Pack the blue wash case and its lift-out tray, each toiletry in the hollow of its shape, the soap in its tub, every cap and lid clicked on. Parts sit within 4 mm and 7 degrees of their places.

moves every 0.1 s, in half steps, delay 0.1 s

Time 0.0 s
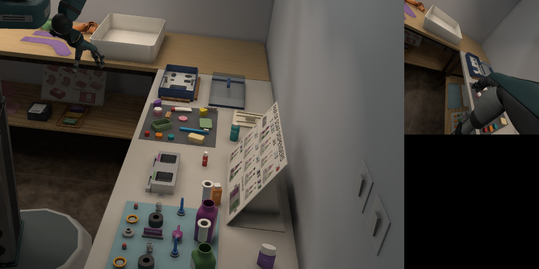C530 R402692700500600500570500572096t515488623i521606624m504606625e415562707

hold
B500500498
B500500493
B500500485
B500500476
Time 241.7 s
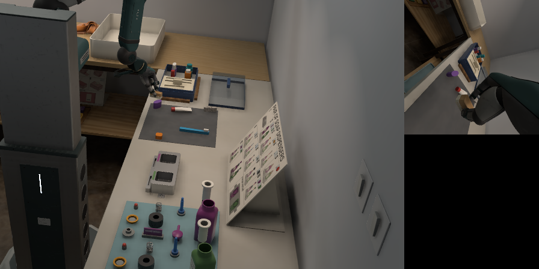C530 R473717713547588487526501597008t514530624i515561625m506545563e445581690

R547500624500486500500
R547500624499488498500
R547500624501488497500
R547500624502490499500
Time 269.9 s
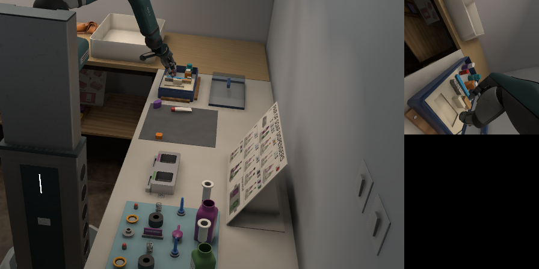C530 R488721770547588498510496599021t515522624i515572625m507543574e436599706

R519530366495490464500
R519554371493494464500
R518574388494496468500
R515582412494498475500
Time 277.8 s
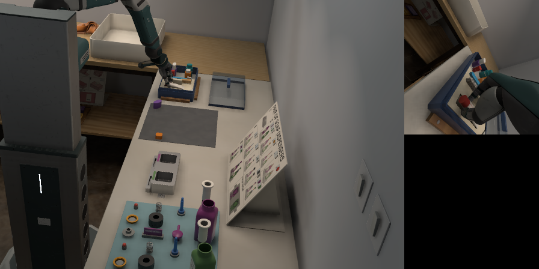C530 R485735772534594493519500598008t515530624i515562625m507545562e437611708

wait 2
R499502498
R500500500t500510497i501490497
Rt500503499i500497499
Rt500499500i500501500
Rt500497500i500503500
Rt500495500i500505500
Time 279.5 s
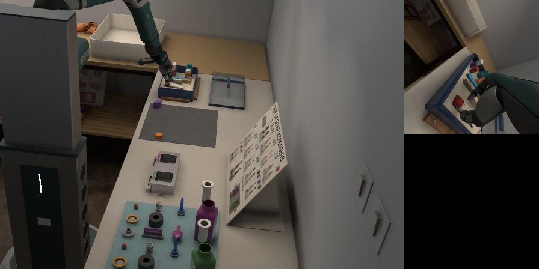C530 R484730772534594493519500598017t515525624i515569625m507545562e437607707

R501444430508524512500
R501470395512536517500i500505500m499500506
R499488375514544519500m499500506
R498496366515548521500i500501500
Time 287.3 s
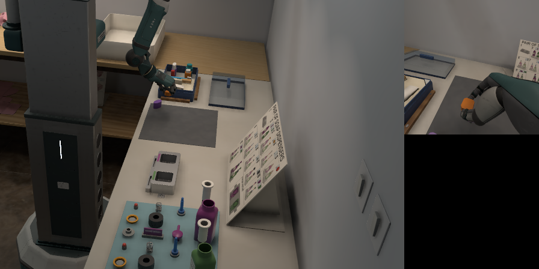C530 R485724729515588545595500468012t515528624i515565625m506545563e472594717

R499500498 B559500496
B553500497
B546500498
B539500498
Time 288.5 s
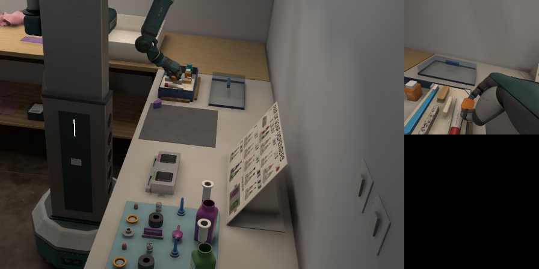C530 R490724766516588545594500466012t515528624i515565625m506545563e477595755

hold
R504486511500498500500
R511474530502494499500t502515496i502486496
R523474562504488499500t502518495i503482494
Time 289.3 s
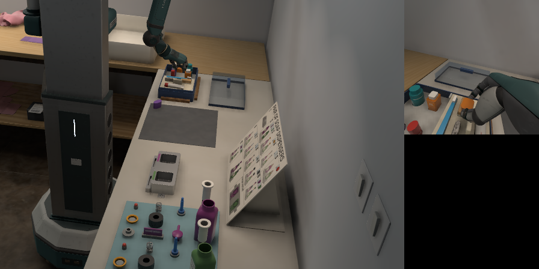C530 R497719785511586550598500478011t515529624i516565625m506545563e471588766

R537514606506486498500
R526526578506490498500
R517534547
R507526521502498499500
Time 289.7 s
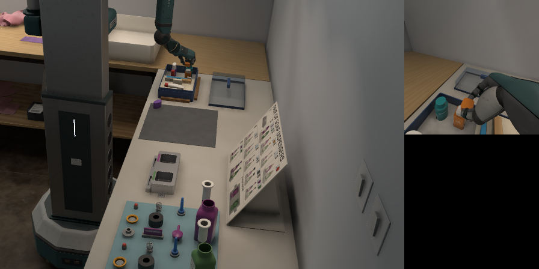C530 R505722807507584554599499488010t515530624i516564625m506545563e468592776

R502512506
R500502500
hold
hold
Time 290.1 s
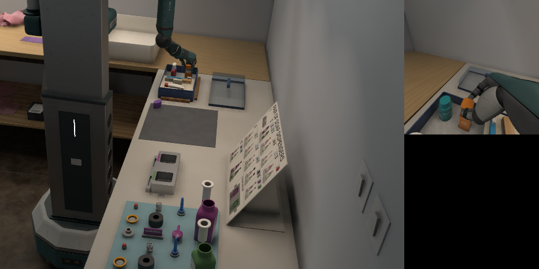C530 R506726810507583555599499489011t515529624i516564625m506545563e468596778

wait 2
R499502498
R499508498501500497500
R499510498
R500510500
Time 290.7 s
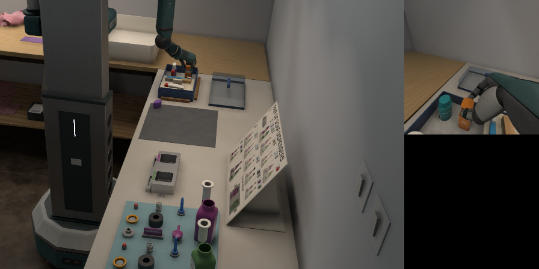C530 R506727810507583555599498489011t515529625i516565625m506545563e468597778

R500510500
R500510500
R500510500
R500510500
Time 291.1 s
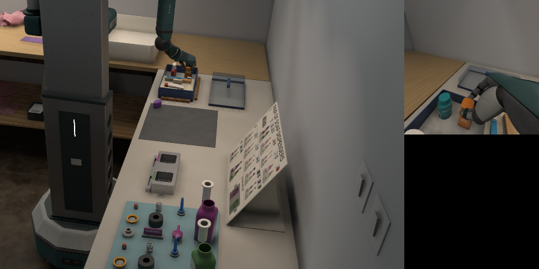C530 R506729810508583556599498489011t515529625i516565625m506545563e469600778

R500510500
R499510498
R499510498
R499510498
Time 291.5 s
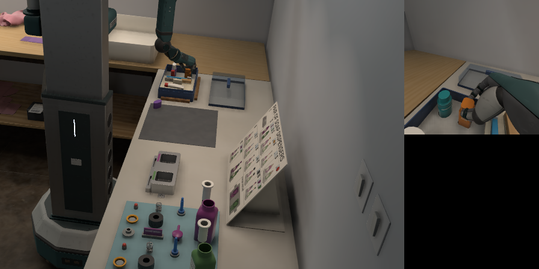C530 R506731810508583556599498489011t515529625i516565625m506545563e469602779

R500514500
R500516500
R500518500
R500522500
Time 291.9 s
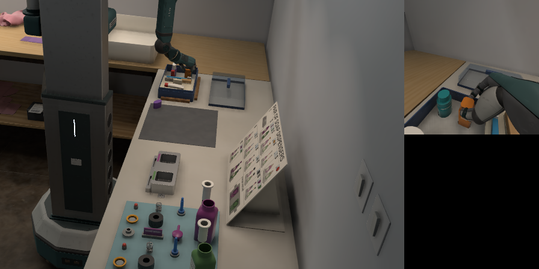C530 R506732810508582556599497489011t517529625i516565625m506545563e470603779

R501500502500500500500
hold
R502498499
hold
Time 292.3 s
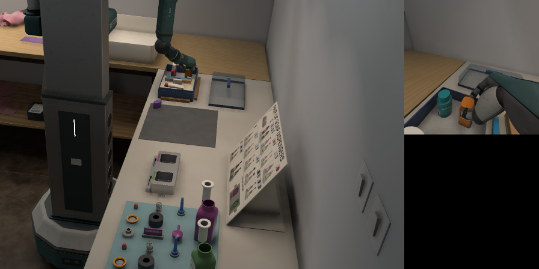C530 R506732810508582556599497489011t516529625i516565625m506545563e470603779

hold
hold
R500498500499500503500
R497496499t501514496i501486496
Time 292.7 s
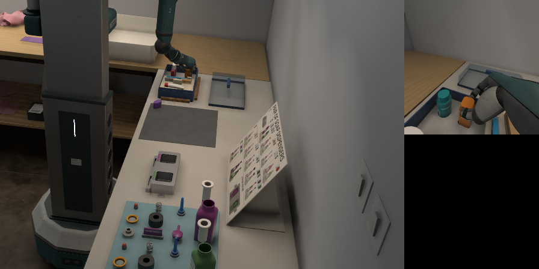C530 R506732810508583556599498489011t516529625i516565625m506545563e470603779

R498496501500500500500t500505499i500495499
R500498500t500499500i500501500
Rt500497500i501503500
Rt500495500i501505500
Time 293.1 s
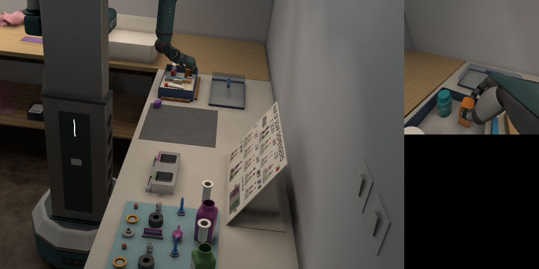C530 R506731810508583556599498489014t516527625i515567626m507545563e469602778

Rt500492500i500507500m500499505
Rt500494500i500505500m500498507
Rt500497500m500499509
hold
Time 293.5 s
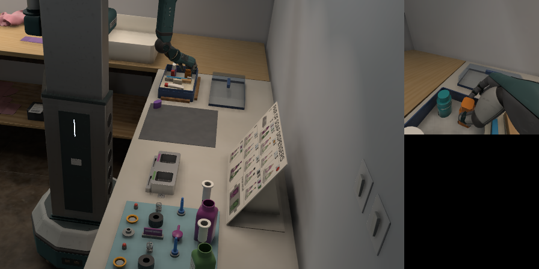C530 R506731810508583556599498489023t516520625i516573626m507543568e469602778

Rm500501504
Ri499500500
hold
Rm500500501
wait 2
R500484500
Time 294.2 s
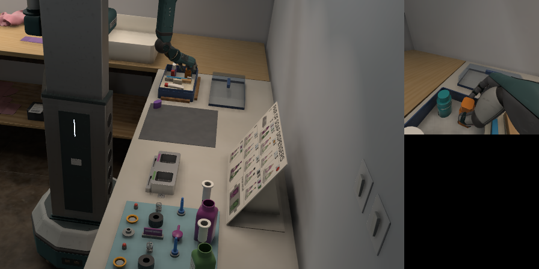C530 R506731810508583556599498489024t516520625i515573625m507543574e469602778

R496466495
R485452473500504500500
R475446447498508501500
R460462418499512503500
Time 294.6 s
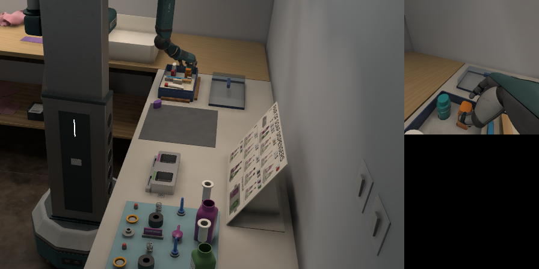C530 R505725807509583556599498488023t516520625i515573625m507543574e469596777

R448484395497516503500
R443496384496518501500
R442500382496522501500
R439500379497524503500
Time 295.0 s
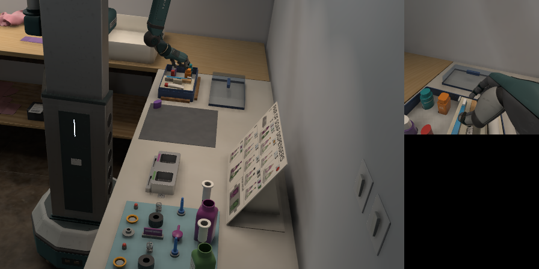C530 R495720787513584553597499477023t516520625i515573625m507543574e472591767

R439504379497528503500
R439516379497530503500
R442532380497532503500
R447554391497534503500
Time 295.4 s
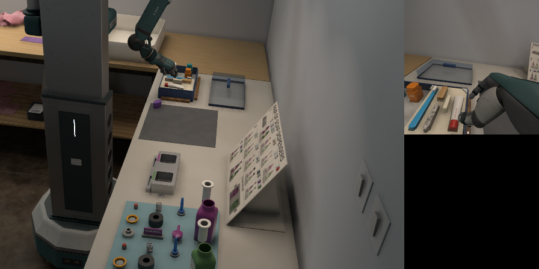C530 R483721761522585547591500459023t516520625i515573625m507543574e478596751

R452572406499530503500
R465570435498522501500
R480556462498512501500
R492532481498506501500
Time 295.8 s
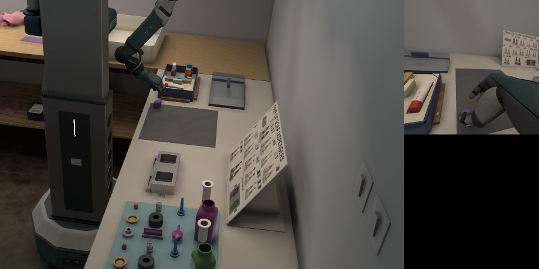C530 R473734742530586541580501441023t516520625i515573625m507543574e482616733

R498514492
hold
hold
hold
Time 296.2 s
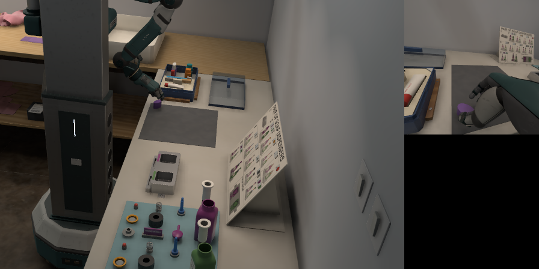C530 R472738740531587540579500439023t516520625i515573625m507543574e482621730

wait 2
R503510501
R503520501
R501530502
R500534500t499506500i500494500
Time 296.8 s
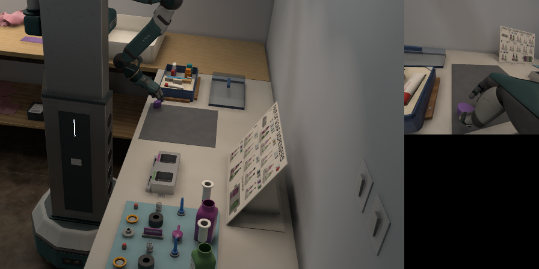C530 R473740740530587540579500439023t516520625i515573625m507543574e482623730

R500526500
R500512500t499506500i500494500
Rt500506500i500494500
Rt500505500i500494500
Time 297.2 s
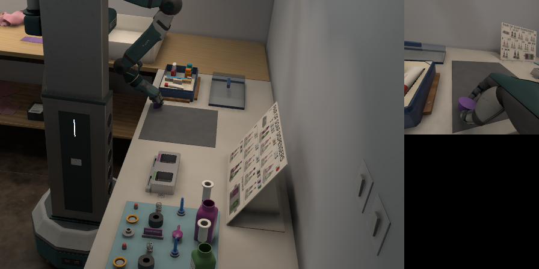C530 R473745740530587540579500439015t515526625i515568626m507543574e481628731

Rt500505500i500494500
Rt500503499i500496499
Rt501508497i502492497m500500498
Rt501514495i502487495m500500497
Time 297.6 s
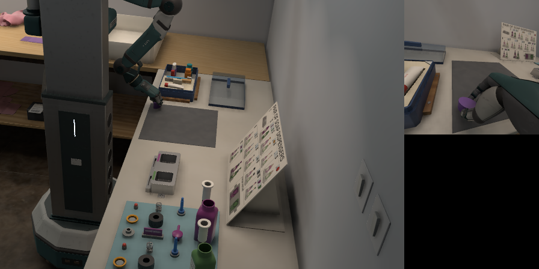C530 R473745740530587540579500439011t515529625i515564626m507543574e481628731

Rt501515495i502486495
Ri502487496m500500497
Rm500500497
R500490500m500500497
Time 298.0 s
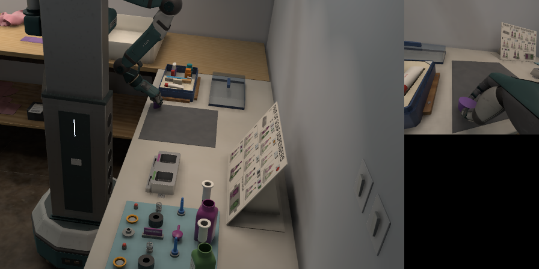C530 R473745740530587540579500439008t515530624i515563625m507544571e481628731

R500476500m500500497
R500448500
R500424500t502513497m500500497
R500414500
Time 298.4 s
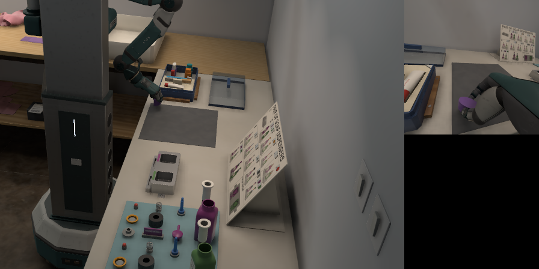C530 R473740740530587540579500439008t515531624i516563625m507544567e482622730

R501420502m500500497
R501442502
R501466502
R501486502m500501498
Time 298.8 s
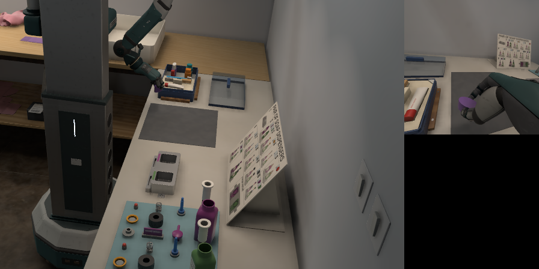C530 R473724740530587540579500439008t515531624i516563625m507544564e481606730

R501496502
hold
hold
hold
B501500500
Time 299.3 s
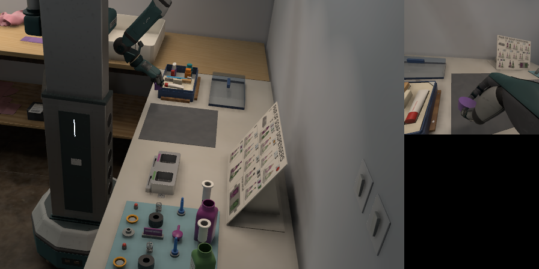C530 R473722740530587540579500439009t515530624i516563625m507545562e481604731

B509500501
B524500502
R499500504499500498500 B539500504
B549500505
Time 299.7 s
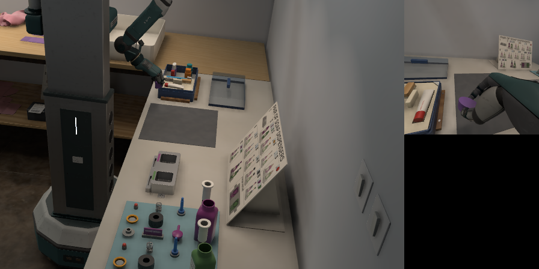C530 R473722746530586540579501439009t515531624i516563625m507545562e481604735

B553500506
B549500505
B539500504
B523500503
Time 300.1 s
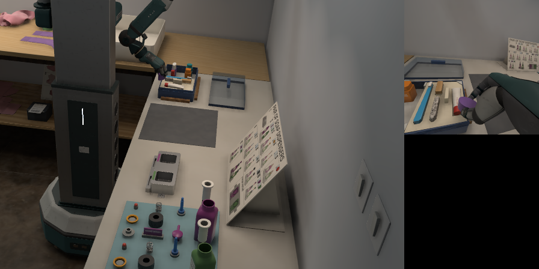C530 R475722769530586540580500440009t515530624i516563625m507545562e483605758

hold
hold
hold
hold
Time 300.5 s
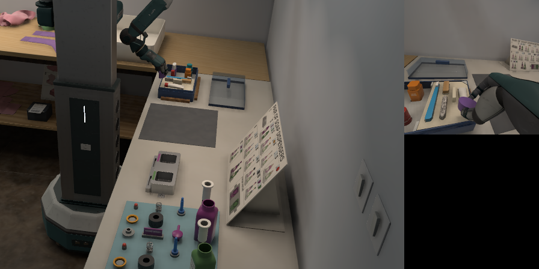C530 R475722772530586541580500440009t515530624i516563625m507545562e484605764

hold
hold
hold
hold
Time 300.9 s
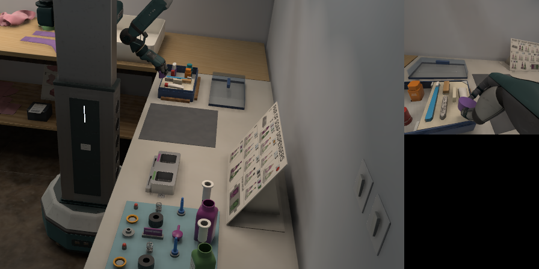C530 R475722773530586540580500440009t515530624i516563625m507545562e484605764

hold
R505486511500496500500t502515495i502485495
R513472527500490500500t502517495i502484495
R523474562500476500500
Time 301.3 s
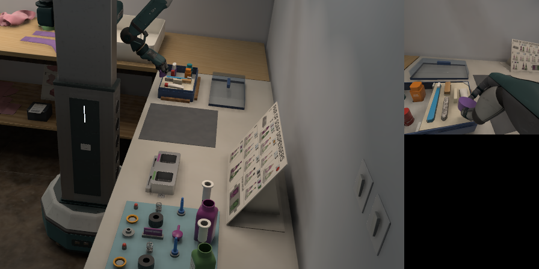C530 R476720774529586541582500442008t515531624i515563625m507545562e483603765

R536484596498466501500i503483495
R540492617499460503500i503483494
R538496629501460502500
R530498631500462500500
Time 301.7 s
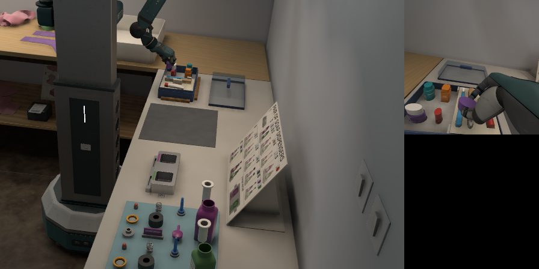C530 R483717795518587546593500464008t516531624i516563625m507545562e480592782

R524502631500464500500
R517516616500470500500
R511528597501476502500
R505532563501484502500
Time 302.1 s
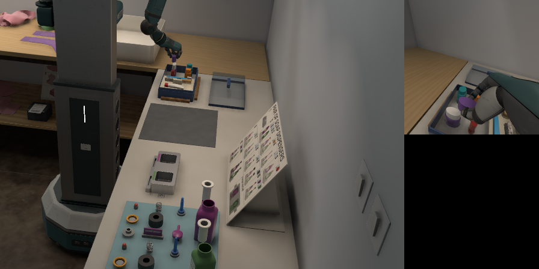C530 R488719820506587549599500487008t516531624i516563625m507545562e472588801

R501528531500492500500
R501516510
R499506503
hold
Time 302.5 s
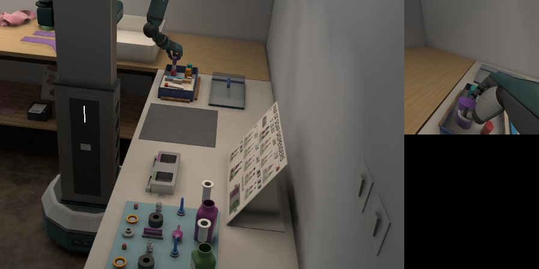C530 R488724827503587549600500493008t516531624i516563625m507545562e471593807

hold
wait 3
R500502500
R502506499498498501500
R502510499
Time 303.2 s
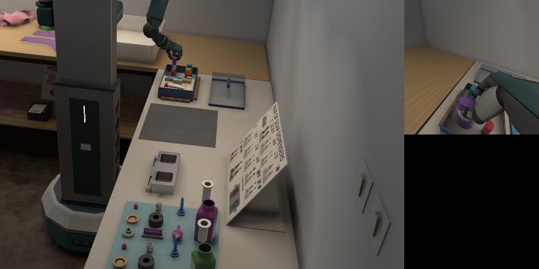C530 R488724827503587549600500493008t516531624i516563625m507545562e471593808

R500510500
R500510500
R500510500
R500512500
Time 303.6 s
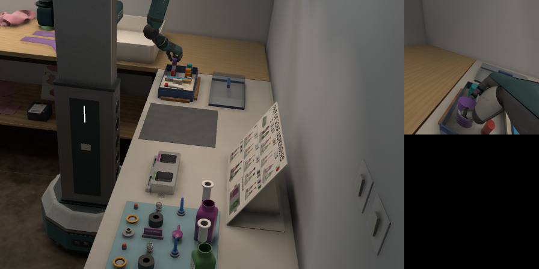C530 R488727827503588548600501493009t516530624i516563625m507545562e471595808

R500512500
R499512498
R499510498
R500510500
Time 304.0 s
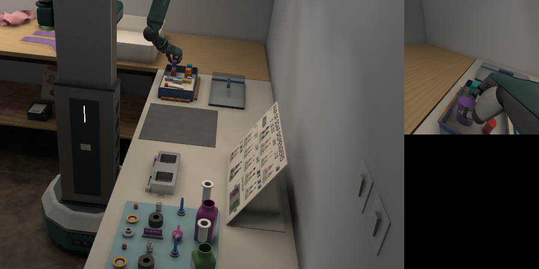C530 R488729827503588548600501493009t516530624i515563625m507545562e472598808

R500510500
R500512500
R500512500
R500510500
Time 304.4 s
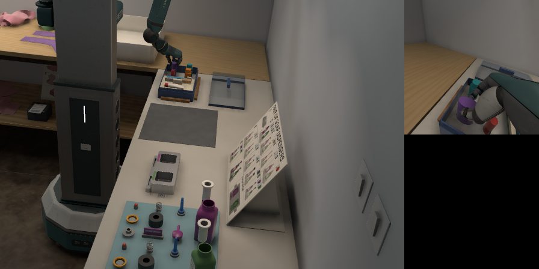C530 R488732827503588548600501493009t516530624i515563625m507545562e472600808

R500510500
R499514498
R500516500
R500518500
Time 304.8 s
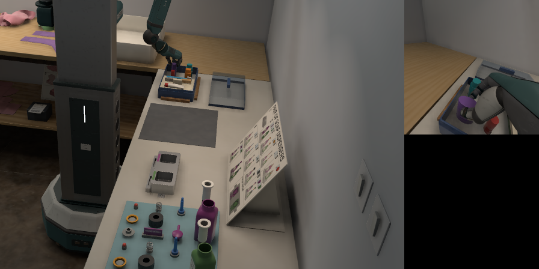C530 R488733827503587548600500493009t517530624i516563625m507545562e473602809

R500500500500500500500
hold
hold
hold
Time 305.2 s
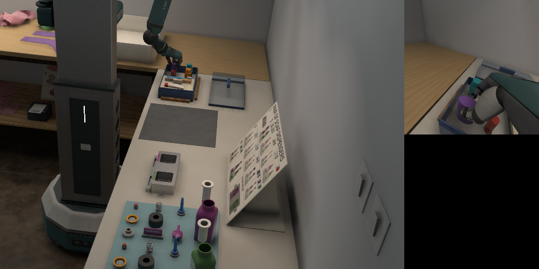C530 R488733827503587548600500493009t517530625i516563625m507545562e473602809

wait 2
Rt500512497i502489497
Rt500503499i500497499
Rt500498500i500501500
Rt500496500i500503500
Rt500493500i500506500m500500501
